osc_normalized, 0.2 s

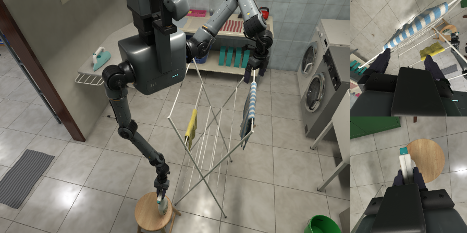R 344 -241 696, 32 -33 -89, -72 -70 0, 28. L 348 387 1429, 0 0 -100, 0 -100 0, 94. Base. Camera 944 -405 2160, -59 31 -74, 51 86 -5

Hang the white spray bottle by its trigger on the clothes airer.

[-0.001, -0.001, 0.043, 0.000, 0.000, 0.000, 1.00, 0.000, 0.000, 0.000, 0.000, 0.000, 0.000, -1.00, 0.000, 0.000, 0.000]
